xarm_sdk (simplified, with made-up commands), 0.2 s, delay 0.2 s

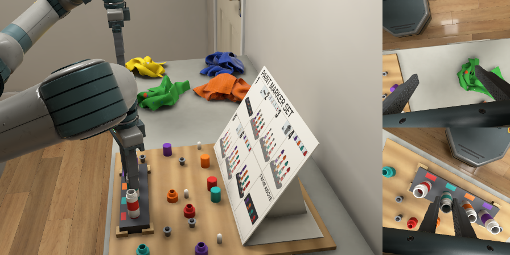R 458 -101 98, 0 0 -100, -29 96 -1, 27. L 456 396 243, 0 0 -100, 0 100 0, 128. Camera 496 -974 746, 12 86 -50, 99 -16 -4
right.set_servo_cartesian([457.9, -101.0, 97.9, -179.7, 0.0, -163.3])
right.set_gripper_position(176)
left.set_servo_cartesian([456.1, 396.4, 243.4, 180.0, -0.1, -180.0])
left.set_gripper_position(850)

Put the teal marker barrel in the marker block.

right.set_servo_cartesian([457.9, -100.9, 87.3, -179.7, 0.0, -163.3])
right.set_gripper_position(0)
left.set_servo_cartesian([456.3, 396.5, 243.3, 179.9, -0.1, -180.0])
